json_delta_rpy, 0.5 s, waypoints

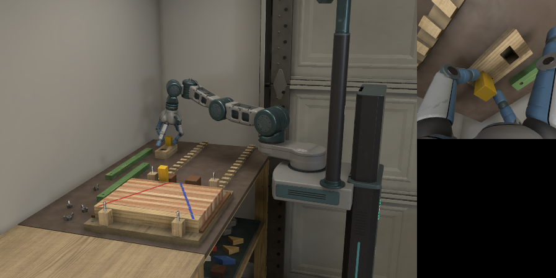R 771 -159 68, 17 -4 -99, 98 8 16, 42, tips 0 -31 158, 124 0 138, 0 31 158, -124 0 138. Base. Camera -253 1742 679, 38 -88 -27, -92 -39 -1

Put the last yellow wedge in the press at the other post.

{"arm": {"position": {"x": -0.5, "y": -0.9, "z": -0.1}, "rotation": {"roll": 0.1, "pitch": 0.1, "yaw": -0.1}, "grip": 0.16, "thumb": {"thumb_x": 0.0, "thumb_y": 10.1, "thumb_z": 0.0}, "index": {"index_x": 0.2, "index_y": 0.0, "index_z": -0.2}, "middle": {"middle_x": 0.0, "middle_y": -9.4, "middle_z": 0.0}, "ring": {"ring_x": -0.2, "ring_y": 0.0, "ring_z": -0.3}}, "base": {"forward": -0.1, "left": 0.0, "turn_left": 0.0}}
